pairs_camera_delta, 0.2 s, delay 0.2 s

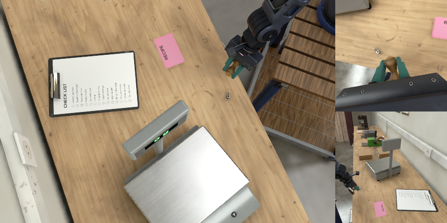R 217 -139 1218, -30 52 80, -71 -68 18, 30. Camera 2115, 1 -26 -97

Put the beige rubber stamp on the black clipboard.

position x=+0 y=-3 z=-9 rotation rx=+0.0 ry=+0.1 rz=+0.0 grip=-4
